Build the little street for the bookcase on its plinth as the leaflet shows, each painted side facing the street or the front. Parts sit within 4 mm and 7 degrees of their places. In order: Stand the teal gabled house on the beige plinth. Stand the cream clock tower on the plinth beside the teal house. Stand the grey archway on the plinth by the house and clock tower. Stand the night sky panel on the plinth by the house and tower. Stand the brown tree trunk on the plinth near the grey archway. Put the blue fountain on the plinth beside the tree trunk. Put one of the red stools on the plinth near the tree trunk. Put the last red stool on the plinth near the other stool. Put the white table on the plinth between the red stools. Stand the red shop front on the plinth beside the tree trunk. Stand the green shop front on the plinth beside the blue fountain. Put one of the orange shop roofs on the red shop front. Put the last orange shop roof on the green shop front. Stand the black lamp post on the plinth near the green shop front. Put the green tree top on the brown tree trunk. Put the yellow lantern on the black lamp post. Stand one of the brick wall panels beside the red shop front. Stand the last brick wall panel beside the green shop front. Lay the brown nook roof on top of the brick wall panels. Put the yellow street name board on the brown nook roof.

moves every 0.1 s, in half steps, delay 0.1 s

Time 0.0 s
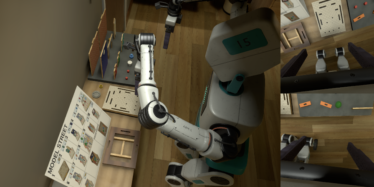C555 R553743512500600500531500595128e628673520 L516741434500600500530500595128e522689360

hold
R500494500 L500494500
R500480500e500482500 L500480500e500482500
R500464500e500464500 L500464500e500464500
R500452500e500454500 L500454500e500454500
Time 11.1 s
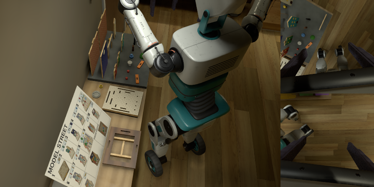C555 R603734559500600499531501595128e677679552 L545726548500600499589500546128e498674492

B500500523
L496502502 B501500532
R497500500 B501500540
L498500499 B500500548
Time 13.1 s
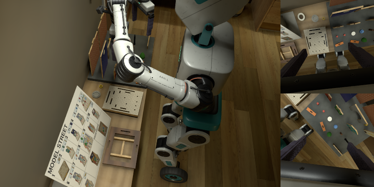C555 R514734522501600500442501582128e564679576 L487725469500600500517500598128e502674397

B500500540
L500500503 B500500532
B500500523
B500500514
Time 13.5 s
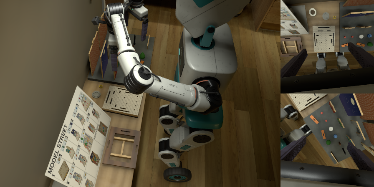C555 R505734511500600500433500574128e548679572 L485725455500600500505500600128e509674386

R500500503 L500500503
hold
hold
hold
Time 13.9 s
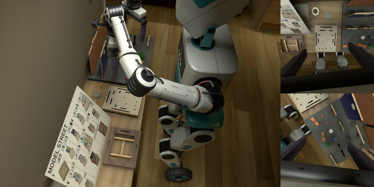C555 R504734509500600500431500572128e545679571 L485725453500600500502500600128e511674384

hold
R495510514500494500491 L504506481500500500496
R489522529500486500471 L506514460500500500489
R482538549500478500500 L510524435
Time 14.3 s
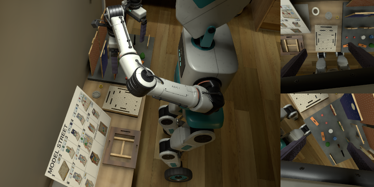C555 R504734510500600500429500571128e545680571 L485726451500600500502500600128e511674383

R476548564500472500460 L514530416500500500481
R473554572500468500467 L516534406
R472556573502466501468 L517536401498500499492e526524405
R472556573502466501500 L517536401e534518411
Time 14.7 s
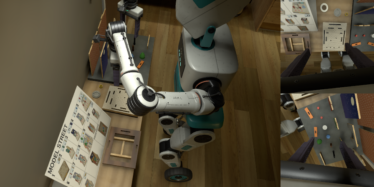C555 R499744523501600499417501555078e550689577 L488732435499600500502500600109e513679365

R472556573502466501479 L516534403498500499492
R473556575502466501500 L516534403
R473554572502466501486 L517536401500500497493
R477550562502472501500e514514508 L517534401
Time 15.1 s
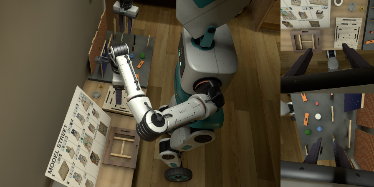C555 R493757539501600500405501532037e555696581 L491740413499600500502500600093e521685345

R482544549502478501500e511508505 L516534403498500499492
R488532531500486503500 L517536404
R495526514 L516534403498500499492
R498516503502498501500 L517534401
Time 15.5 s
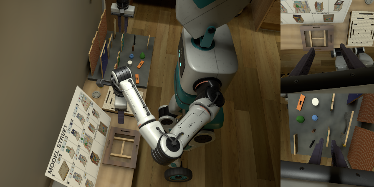C555 R489766550501600500401501515023e557699582 L494748392500600501502499600078e534693329

R500506500 L517536401497500500492e576526453
L516536403e575522461
L517534404500500500492
L517534404
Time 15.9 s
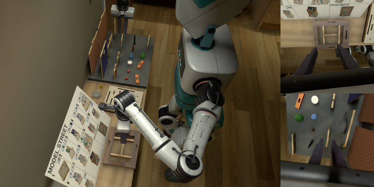C555 R489768551500600501401500514023e557699582 L498755370500600500503500600062e551699318

L515534405498500499494
L512530415
L513526428
L509518447
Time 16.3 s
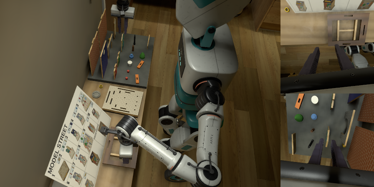C555 R489768551500600500401500515023e557699582 L501763350501600501503499600048e566705313

L506512465
L503506482
L502502494499500502497
hold
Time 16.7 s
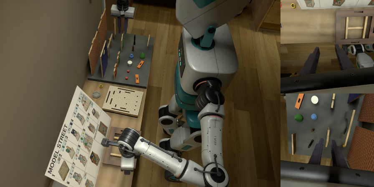C555 R489768551500600500401500515023e557699582 L502766341501600500503500600048e571706312

hold
L499500502500500500497
hold
hold
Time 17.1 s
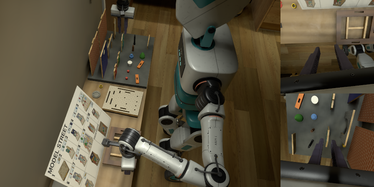C555 R489768551500600501401500515023e557699582 L502766341500600500503500600045e571706312

hold
R500512500
R500526500498500499500
R500536500
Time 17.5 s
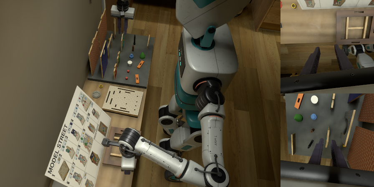C555 R489770550500600500401500515023e557699582 L502766341500600500503500600045e571706312

R499536502
R500532500
R500526500
R500516500
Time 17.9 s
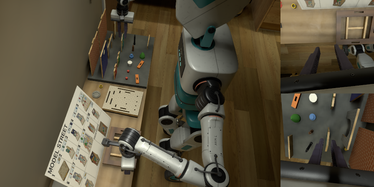C555 R489777551501600500401501515023e557701582 L502766341500600500503500600045e571706312

hold
hold
R500498500500500500477
hold
hold
